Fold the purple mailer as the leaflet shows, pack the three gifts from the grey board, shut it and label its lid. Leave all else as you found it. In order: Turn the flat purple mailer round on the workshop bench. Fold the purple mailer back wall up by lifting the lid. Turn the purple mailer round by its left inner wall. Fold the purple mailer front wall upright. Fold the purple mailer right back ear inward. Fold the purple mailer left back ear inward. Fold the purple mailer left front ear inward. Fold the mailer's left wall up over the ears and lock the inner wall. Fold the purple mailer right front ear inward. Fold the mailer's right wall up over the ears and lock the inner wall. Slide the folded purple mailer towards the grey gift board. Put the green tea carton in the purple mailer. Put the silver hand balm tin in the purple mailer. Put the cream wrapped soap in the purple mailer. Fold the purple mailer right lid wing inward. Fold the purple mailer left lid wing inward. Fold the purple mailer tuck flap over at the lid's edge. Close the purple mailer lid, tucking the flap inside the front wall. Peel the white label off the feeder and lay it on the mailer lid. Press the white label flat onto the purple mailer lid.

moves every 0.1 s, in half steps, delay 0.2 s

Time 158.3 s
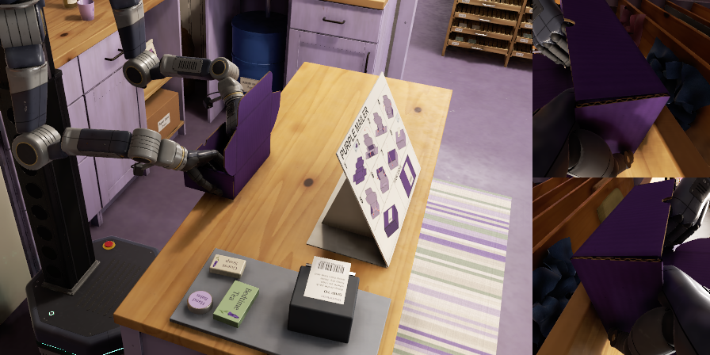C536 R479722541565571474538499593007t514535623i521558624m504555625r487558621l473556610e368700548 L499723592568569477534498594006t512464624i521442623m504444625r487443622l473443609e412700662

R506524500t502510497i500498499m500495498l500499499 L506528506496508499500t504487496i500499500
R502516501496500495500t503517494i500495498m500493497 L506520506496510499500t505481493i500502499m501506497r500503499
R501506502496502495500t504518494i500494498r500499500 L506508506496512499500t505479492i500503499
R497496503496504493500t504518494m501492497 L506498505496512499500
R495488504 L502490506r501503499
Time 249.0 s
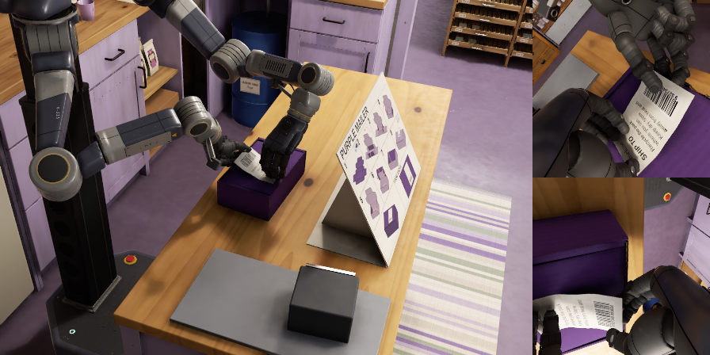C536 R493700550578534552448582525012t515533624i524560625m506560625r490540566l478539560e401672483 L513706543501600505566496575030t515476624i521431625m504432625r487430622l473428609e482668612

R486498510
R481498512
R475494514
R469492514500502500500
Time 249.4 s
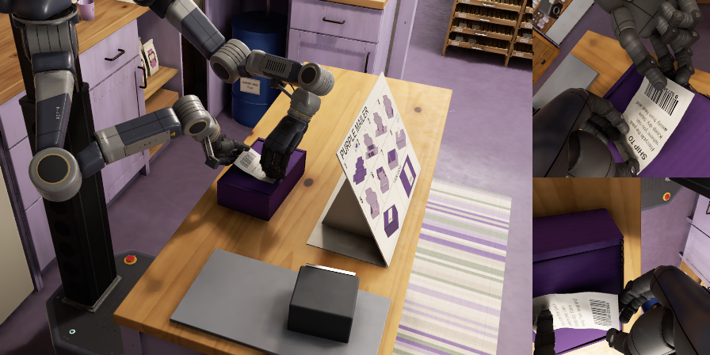C536 R491700552578534552448582525012t515533624i524560625m506560625r490540566l478539560e401673483 L513706543501600505566496575030t515476624i521431625m504431625r487430622l473428609e482668612

R454486514500510500500
R444476509500520500500 Lm499491504
R443462478500526500500
R445452444500528500500 L497510505
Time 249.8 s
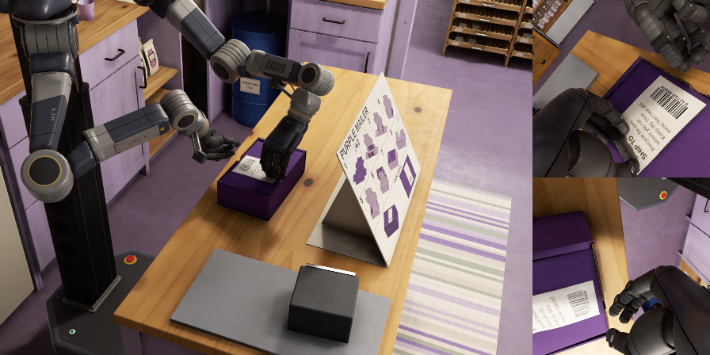C536 R484698554580534550449582527012t515533624i524560625m506560625r490540566l478539560e395674483 L513706543501600505566496575030t515476624i521431625m504431625r487430622l473428609e482668612

R444452421500532500500 L495502506
R443456411500536500500 L490496507m500490503
R445462410500542500500 L471496515
R450468413500548500500 L457500524m500495501
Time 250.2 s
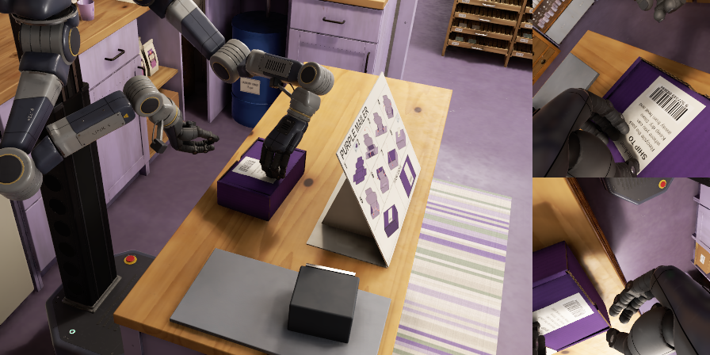C536 R472689543589534531456582537012t515533624i524560625m506560625r490540566l478539560e377673483 L513705543501600505566496575030t515476624i521431625m503430626r487430622l473428609e482668612

R455474415500554500500 L467508521m500499500
R463480421498556501500 L483516512m500502500
R481490451498536501500 L494516508m501502500
R495498485500512500500 L498512507m501502500
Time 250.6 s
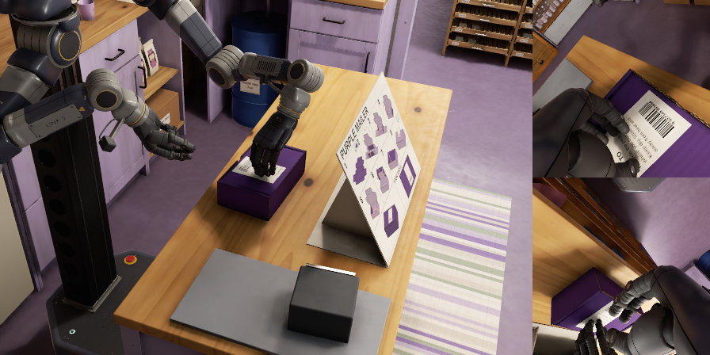C536 R461682521594534497472582551012t515533624i524560625m506560625r490540566l478539560e356670489 L507705546501600505566496575033t515476624i521431625m503424627r487430622l473428609e478674616

L499504509m501502500
L493496512m501502501
L477494520m501503500
L463496522
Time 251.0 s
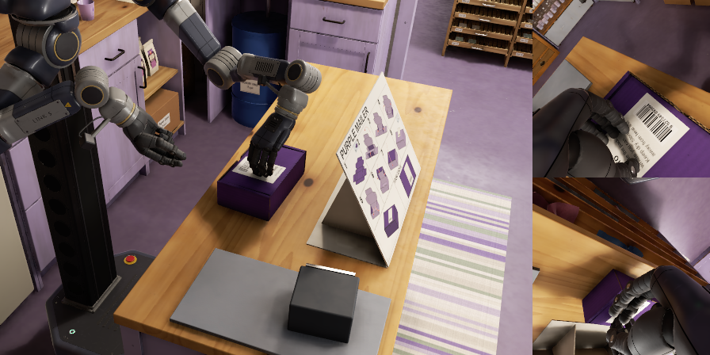C536 R458681514592534482481582554012t515533624i524560625m506560625r490540566l478539559e352670492 L506706546501600505566496575032t515476624i521431625m504427626r487430622l473428609e478675616

L469506516m500502499
L486514508
R501500502 L497510503
L499506504
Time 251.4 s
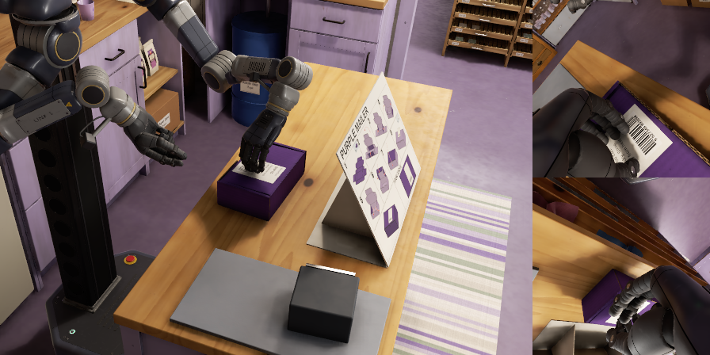C536 R458680514592534482481582554012t515533624i524560625m506560625r490540566l478539559e352670492 L500706549501600506566495575030t515476624i521431625m504430626r487430622l473428609e475679619

L498498507
L492492509
L477490513m500499501
L464494519e489516518
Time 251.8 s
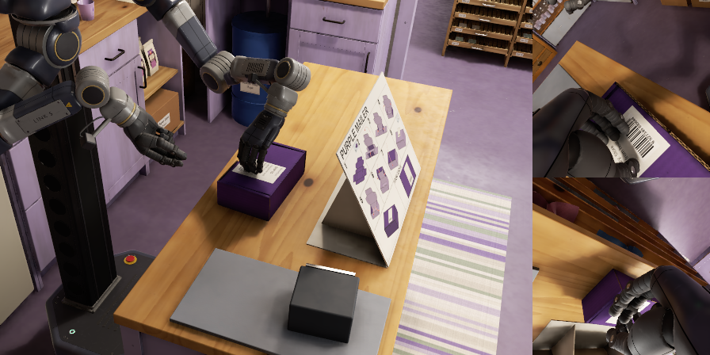C536 R458681514592534482481582554012t515533624i524560625m506560625r490540566l478539559e352670492 L499706549501600506566495575030t515476624i521431625m504431625r487430622l473428609e474680619

L471506515
L486514508
L497512503m500500499
hold
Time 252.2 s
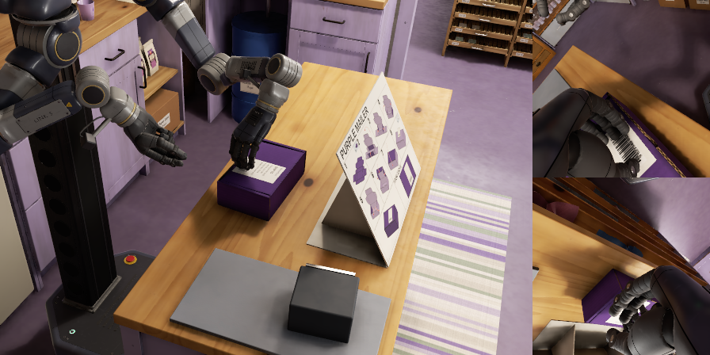C536 R458681514592534482481582554012t515533624i524560625m506560625r490540566l478539559e352670492 L494706552501600506566495575030t515476624i521431625m504430626r487430622l473428609e472683622

hold
Lm500499501
hold
Lm500499502
Lt500505500i500494501m499493502r500495500l500495500
L501506504t500507500i500490501m499489502r500493500l500492500
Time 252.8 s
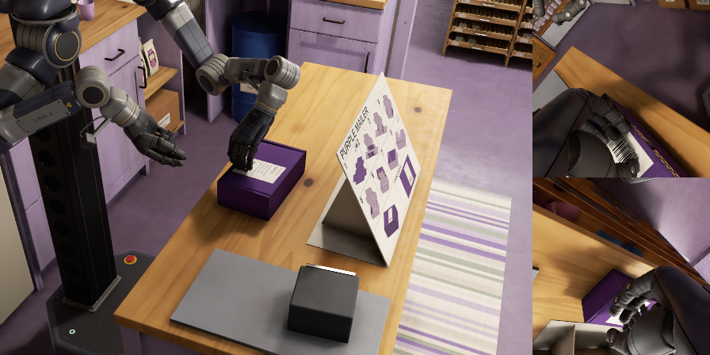C536 R458681514592534482481582554012t515533624i524560625m506560625r490540566l478539559e352670492 L493707552501600505566496575030t515476624i521431625m504431624r487430622l473428609e471683623

Li500492500m499487502
L499508502i500492500m500487502l500497500
L498502501m500489502
L502466501i500496500m500489502
